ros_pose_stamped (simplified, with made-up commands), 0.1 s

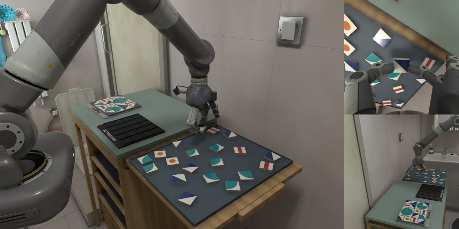R 603 256 898, 3 2 -100, 70 72 4, 32, tips 0 -30 158, 30 114 165, 0 26 160, -30 114 165. Base. Camera 285 -550 1341, 23 88 -41, 96 -27 -3
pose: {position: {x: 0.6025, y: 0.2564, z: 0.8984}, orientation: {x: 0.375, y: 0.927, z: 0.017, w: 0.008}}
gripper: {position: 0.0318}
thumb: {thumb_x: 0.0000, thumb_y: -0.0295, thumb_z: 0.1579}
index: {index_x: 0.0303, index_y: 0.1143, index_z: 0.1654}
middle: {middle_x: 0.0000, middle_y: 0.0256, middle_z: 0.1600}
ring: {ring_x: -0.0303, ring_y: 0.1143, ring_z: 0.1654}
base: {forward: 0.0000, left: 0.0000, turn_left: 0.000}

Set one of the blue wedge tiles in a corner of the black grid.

pose: {position: {x: 0.5695, y: 0.2861, z: 0.9186}, orientation: {x: 0.414, y: 0.910, z: 0.015, w: 0.005}}
gripper: {position: 0.0169}
thumb: {thumb_x: 0.0000, thumb_y: -0.0277, thumb_z: 0.1573}
index: {index_x: 0.0303, index_y: 0.1133, index_z: 0.1661}
middle: {middle_x: 0.0000, middle_y: 0.0234, middle_z: 0.1586}
ring: {ring_x: -0.0303, ring_y: 0.1133, ring_z: 0.1661}
base: {forward: 0.0001, left: 0.0000, turn_left: 0.000}
